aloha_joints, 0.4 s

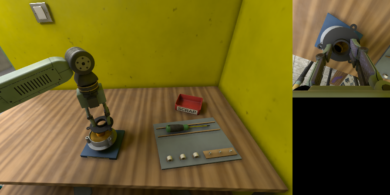R joints -75 105 77 104 72 99 -75, 666 159 124, 0 0 -100, 67 -74 0, 42. Torso joints 607. Base. Camera 359 -165 511, 75 30 -58, 33 -94 -6
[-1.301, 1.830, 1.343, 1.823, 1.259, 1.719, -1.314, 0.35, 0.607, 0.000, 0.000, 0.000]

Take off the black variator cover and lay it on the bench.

[-1.069, 1.819, 1.449, 1.501, 1.332, 1.707, -1.201, 0.28, 0.607, 0.000, 0.000, 0.000]
